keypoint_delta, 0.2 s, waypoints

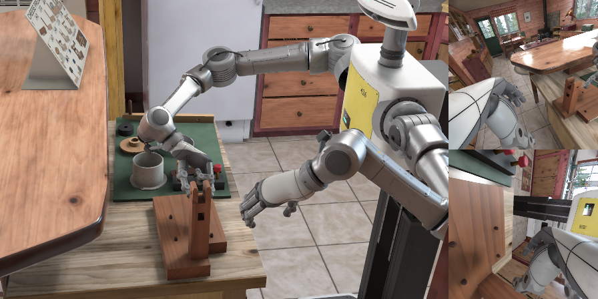R -20 1007 1426, 19 59 -79, 88 25 40, 30, tips 14 20 134, 16 87 135, 7 47 80, -11 43 72. L 135 804 1080, -6 94 35, 98 -1 18, 66, tips 12 -10 134, 25 -92 135, 6 -92 135, -11 -92 131. Base. Camera 1163, 3 52 86, 100 -5 0

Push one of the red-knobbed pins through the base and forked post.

R508485512498523518485526522t500500500i500492500m500500500r500500500 L476547514486485533495484533t500499500i500502500m500502500r500501500 B500500500
